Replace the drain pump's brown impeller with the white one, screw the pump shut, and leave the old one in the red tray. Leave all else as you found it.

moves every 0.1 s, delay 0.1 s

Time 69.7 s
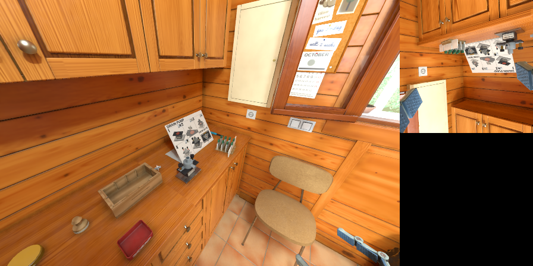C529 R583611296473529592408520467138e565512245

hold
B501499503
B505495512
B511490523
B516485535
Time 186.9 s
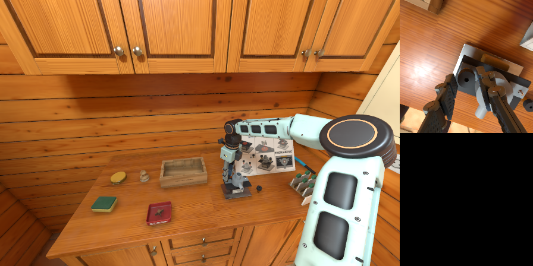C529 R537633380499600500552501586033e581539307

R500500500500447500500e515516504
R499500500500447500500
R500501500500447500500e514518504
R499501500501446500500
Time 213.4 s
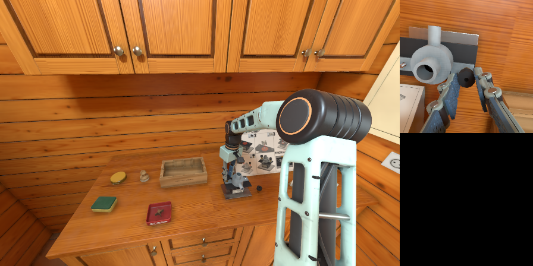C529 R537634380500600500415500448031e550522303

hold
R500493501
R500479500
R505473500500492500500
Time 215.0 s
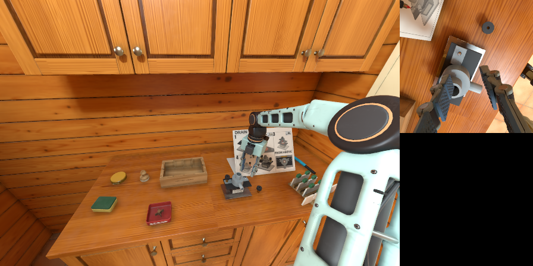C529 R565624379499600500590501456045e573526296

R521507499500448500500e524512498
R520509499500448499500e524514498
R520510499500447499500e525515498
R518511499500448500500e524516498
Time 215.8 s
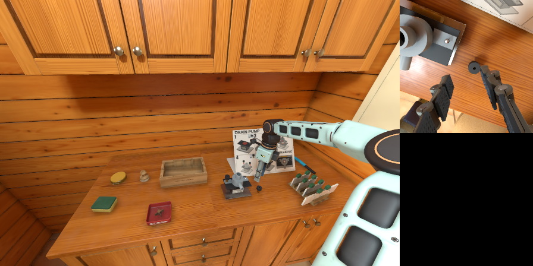C529 R581635378499600499543501590045e594540294

R510520500501448500500e521522500
R507523500501455500500e518522501
R504526500500466500500
R502522500500480500500
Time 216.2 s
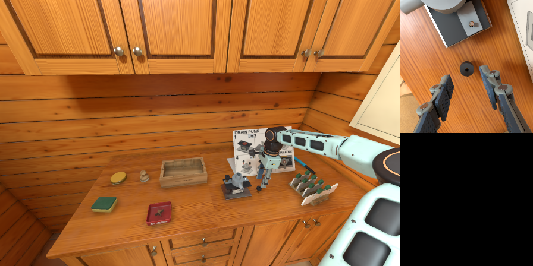C529 R583645378499600499485500599045e602550295

R500511500500492500500
hold
hold
hold
R500506500501501499491
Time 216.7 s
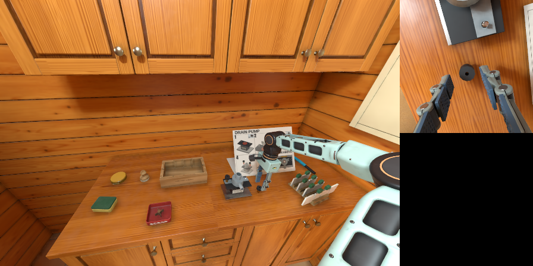C529 R583647378499600500481500598045e602551296

R500513501
R500515501
R500513500
R500507499
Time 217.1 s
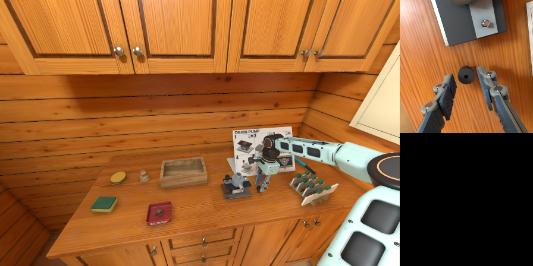C529 R584652378500600500482500598036e603553297

R500502500
hold
R500500500500500500463
hold
hold
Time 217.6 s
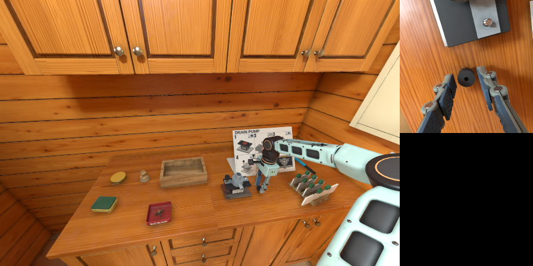C529 R584653378500600500482500598030e603553297

hold
hold
hold
hold
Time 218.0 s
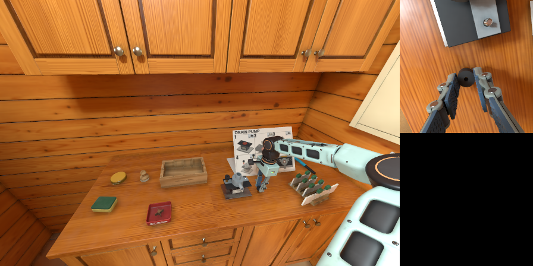C529 R584653378500600500482500598025e603553297

hold
hold
hold
R499501501
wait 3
R499487501500493500500
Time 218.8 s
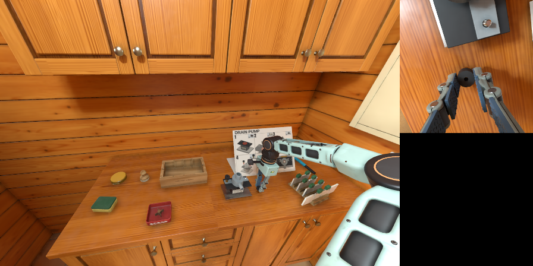C529 R583653378500600500482500598025e603553297

R497473502500483500500e500495494
R490463503500469500500e500496496
R484463506500457500500e498498501
R477465509499452500500e495500508
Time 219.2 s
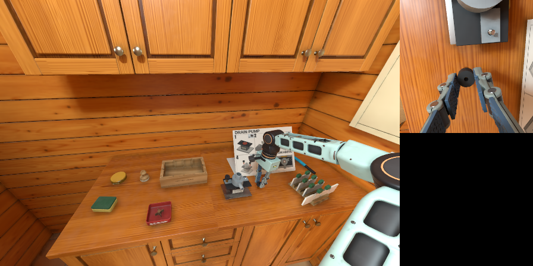C529 R579639380500600501442499581025e602551296

R472470510499453500500e493502512
R470475511500456500500e492503515
R471482510500462500500
R480494507500476500500
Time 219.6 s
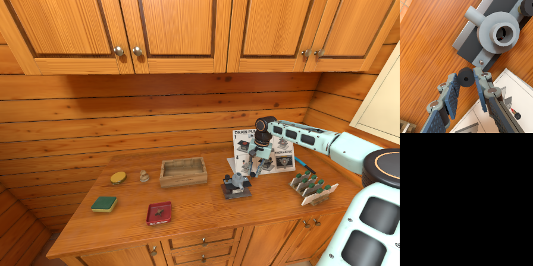C529 R567628384500600500405500530025e599552302

R489505504
R496506502500498501500
hold
hold
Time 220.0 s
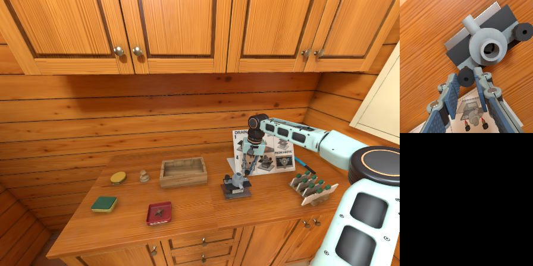C529 R564629385499600500402499521025e598554304

hold
R501502499
R501505499501501499500
R501507499
R501507500500500500500
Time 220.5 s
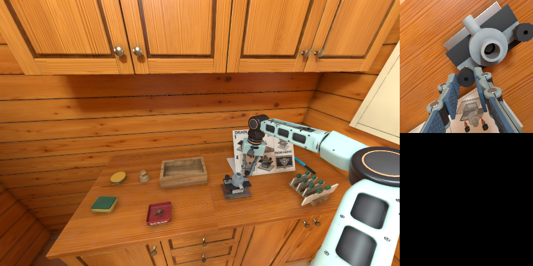C529 R564631385500600501402500522025e599554303

hold
R500502500
hold
hold
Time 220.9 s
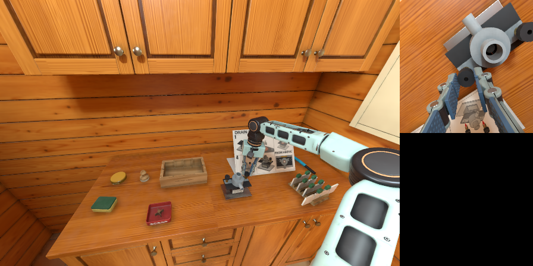C529 R565632385500600501402499522025e599554303

R500502500
R500505500
hold
hold
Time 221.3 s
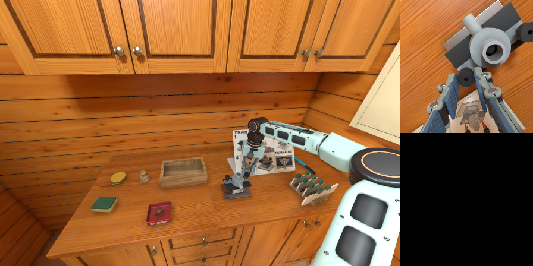C529 R565633385500600501402500522025e599554304

R500502499500522500500e498497499
R500502499500545500500
R500502499500554500500
R500502499499554501500e491486499
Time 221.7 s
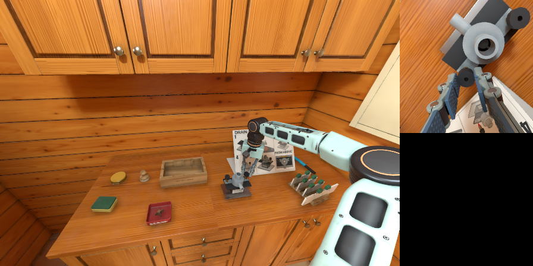C529 R565633385500600501426499567025e596550303

R500502499500555501500
R500502499500554501500e489487499
R500502499500554500500
R500502500500554500500
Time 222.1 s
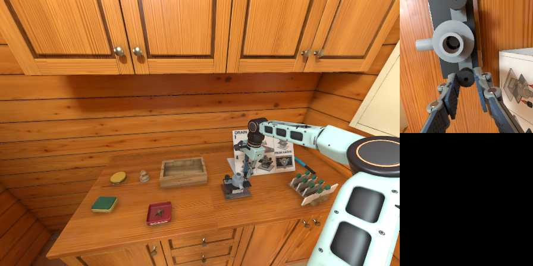C529 R565633385500600501488499599025e591544303

R500502500500554501500e488487500
R500501500500554501500
R500501500500554500500
R500501500499554500500e485489501
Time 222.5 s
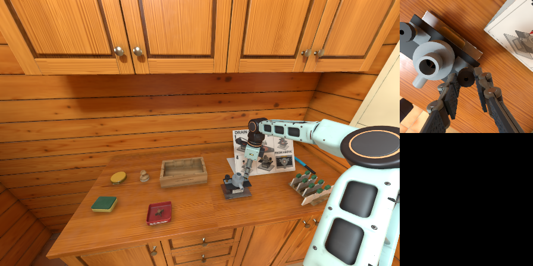C529 R564633385499600501563500578025e585538302

R500501500499554500500
R500501500500553500500
R500501500500553500500e486491501
R500501501500554501500
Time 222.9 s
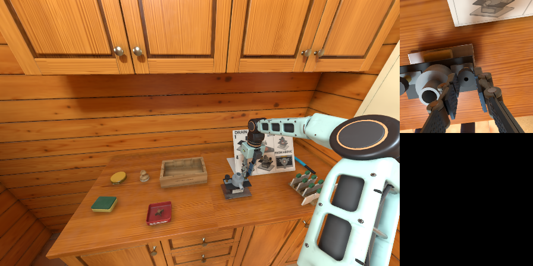C529 R565633385500600501600500499025e579533303

R500501501500554501500
R501501501500553500500
R501501501500554500500e486493501
R501501501500553500500
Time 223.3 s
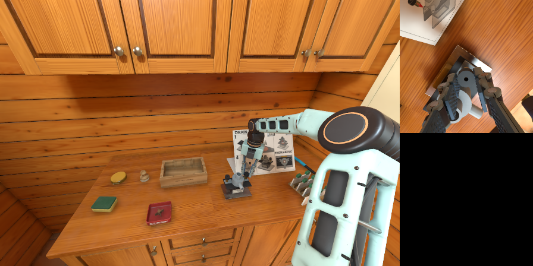C529 R564633385500600500569500427025e572530303

R501501501500554501500
R501501501500554500500
R501501500500554500500e487495501
R501501500501553500500
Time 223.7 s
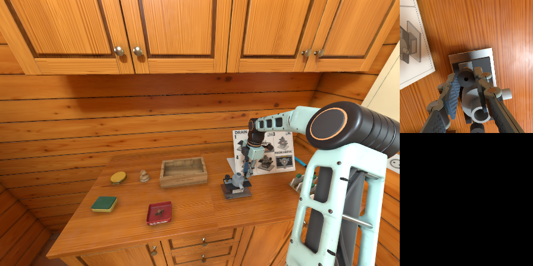C529 R564633385499600500505500400025e566528304

R501501500500553500500
R502501500500550500514
R501500500500531499508
R501500500500511499500
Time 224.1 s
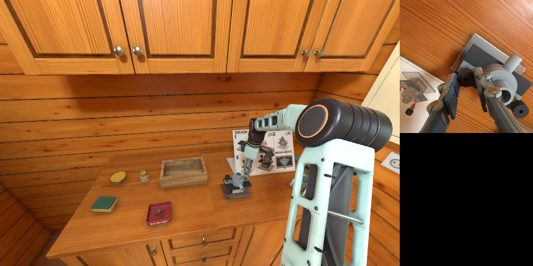C529 R565633385500600501434500425032e560526305

hold
R500500500500500500500
hold
hold
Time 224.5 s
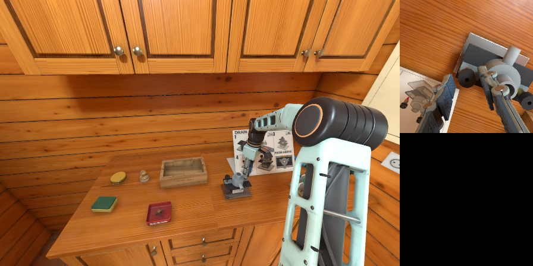C529 R564633385500600501433500426034e560526305

hold
hold
hold
R500501500500478500500e509502499
R500501500500455500500
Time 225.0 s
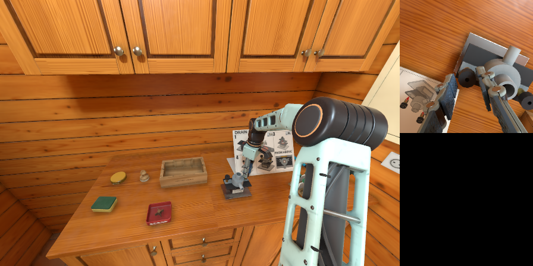C529 R565634385500600501451500413033e562527305

R500500499500447500500
R500500500500446499500e515504497
R500500500500447499500
R500501500500447500500
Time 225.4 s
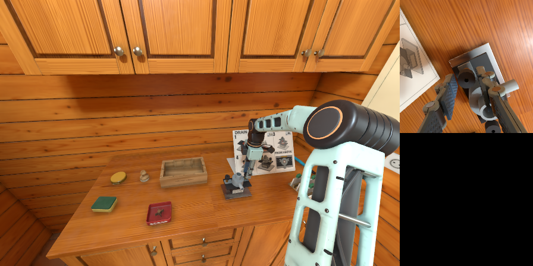C529 R565634385500600501529501404033e568528304

R499500500500447500500
R499500500500446500500e517508498
R500501500500446500500
R501501500500447500500
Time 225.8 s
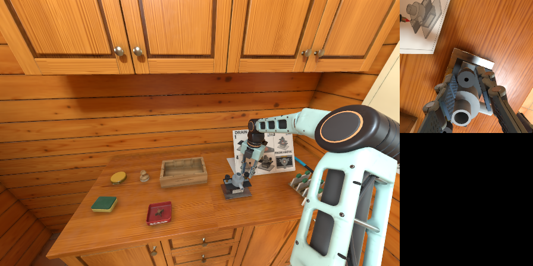C529 R564634385500600501584501446033e574531303

R500500500500447499500e516509500
R500500500500446499500
R500501500500446500500
R500501500500446500500e516512500
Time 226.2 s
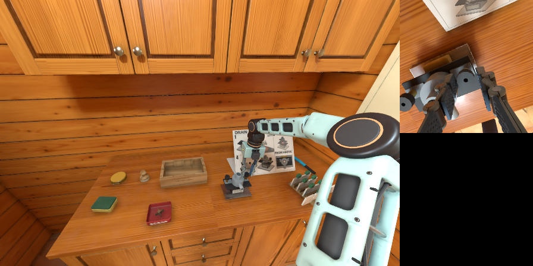C529 R564634385499600501597500523033e581535303

R500500500500447499500
R500500499500447499500e516513500
R499501500500447500500
R500501500500447500500
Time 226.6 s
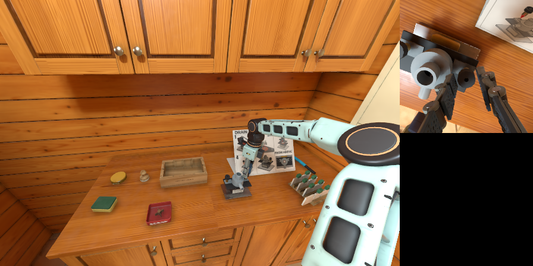C529 R564634385499600501542500591033e588540302

R501501500500447499500
R500500500500446499500e514515501
R500500500500447499500
R500501500500447500500
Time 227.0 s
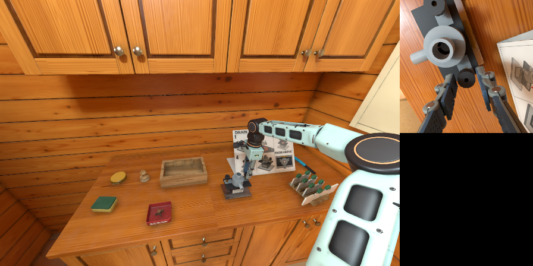C529 R565634385500600501464499593033e593546303

R499501500500447500500e512516502
R499500500500446500500
R500500500500446499500
R500500500500451499500e509515502
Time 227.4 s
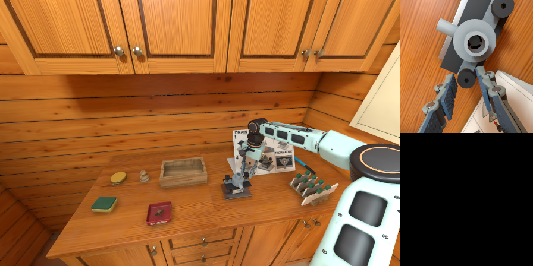C529 R565634385500600501408500540033e598552303

R500501500500469500500
R501501500500489500500
hold
R500501499499500500466
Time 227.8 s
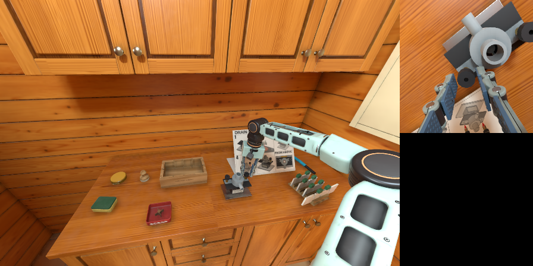C529 R565634385500600501402499522033e600555304

hold
hold
hold
hold
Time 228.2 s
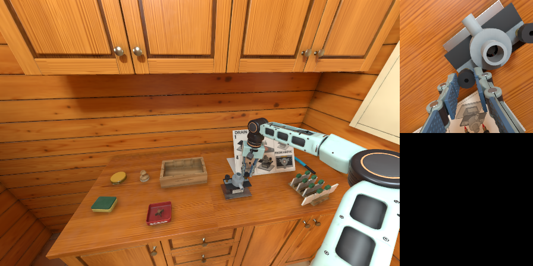C529 R565634385499600500402499522025e600556304

hold
R500501500500504500500
R500501500500523500500
R500501500500543500500
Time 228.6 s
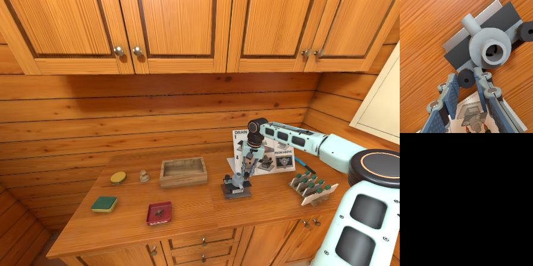C529 R564634385499600500410499543025e599554304

R500501500500551500500e491486498
R500501500500553500500
R500501500500553500500e490486499
R500501500500554500500
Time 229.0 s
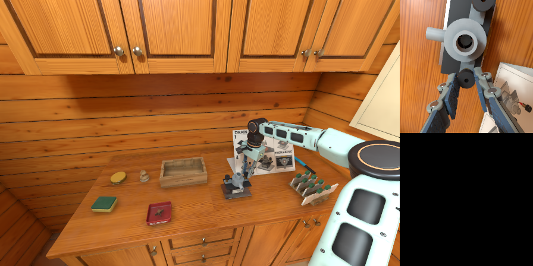C529 R564634385500600501459499591025e595548303

R500500500500554500500
R500500500500554500500e487486499
R500500500500553500500
R500500500500553500500
